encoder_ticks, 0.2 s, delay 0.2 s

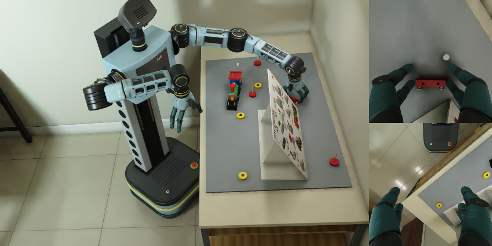R joints 136 35 -114 100 -53 89 147, 433 -130 1075, 0 0 -100, 0 100 0, 112, tips 19 -66 131, 19 66 131, -19 66 131, -19 -66 131. L joints 78 43 -84 43 -107 82 2, 587 476 812, -1 20 -98, 100 1 0, 65, tips 19 40 131, 19 -40 131, -19 -40 131, -19 41 131. Torso joints 631. Base. Camera 1274 -860 2213, -53 45 -72, 74 66 -13
3596,2448,749,3188,1440,3064,3718,112,19,-66,131,19,66,131,-19,66,131,-19,-66,131,2930,2538,1097,2540,836,2984,2074,65,19,40,131,19,-40,131,-19,-40,131,-19,41,131,631,0,0,2048

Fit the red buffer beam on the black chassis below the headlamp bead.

3596,2448,749,3188,1440,3064,3718,112,19,-66,131,19,66,131,-19,66,131,-19,-66,131,2924,2533,1096,2532,836,2975,2072,46,19,32,130,19,-27,130,-19,-27,130,-19,27,130,631,0,0,2048
